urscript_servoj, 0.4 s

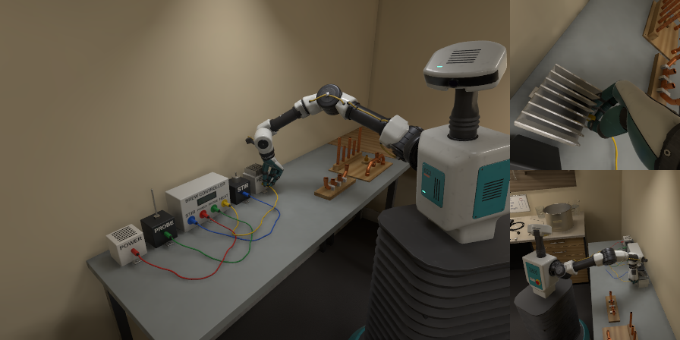R joints -40 126 66 -56 69 -46, 451 -554 47, 29 14 -95, -81 -49 -32, 6, tips 10 32 125, 23 54 125, 2 52 126, -10 43 56, -22 42 51. Torso joints 227. Base. Camera 715 671 661, -16 -90 -40, -98 19 -4
servoj([-0.6941, 2.2006, 1.1470, -0.9789, 1.2081, -0.7976])
rq_move(238)
set_thumb([0.010, 0.032, 0.125])
set_index([0.023, 0.054, 0.125])
set_middle([0.002, 0.052, 0.126])
set_ring([-0.010, 0.043, 0.056])
set_little([-0.022, 0.042, 0.051])
set_torso([0.227])
set_base([0.000, 0.000, 0.0000])

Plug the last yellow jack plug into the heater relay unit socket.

servoj([-0.6561, 2.1889, 1.2030, -1.0218, 1.2051, -0.7485])
rq_move(255)
set_thumb([0.018, 0.062, 0.113])
set_index([0.021, 0.041, 0.120])
set_middle([0.005, 0.039, 0.118])
set_ring([-0.010, 0.043, 0.055])
set_little([-0.021, 0.041, 0.051])
set_base([0.000, -0.001, -0.0001])
